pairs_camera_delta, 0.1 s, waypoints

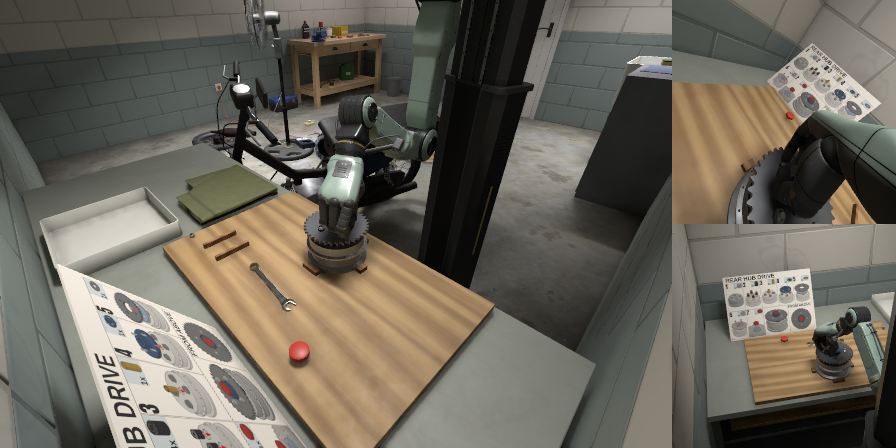R 24 19 725, 0 85 52, -34 49 -80, 0, tips 22 42 129, 25 69 131, 8 52 90, -13 48 80. Base. Camera 534, -2 -83 -56

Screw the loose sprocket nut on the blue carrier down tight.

position x=+0 y=+0 z=+1 grip=+1 thumb thumb_x=+3 thumb_y=+22 thumb_z=-13 index index_x=+5 index_y=-23 index_z=-14 middle middle_x=+0 middle_y=-1 middle_z=-3 ring ring_x=+0 ring_y=+0 ring_z=-3 | base forward=+0 left=+0 turn_left=+0.0
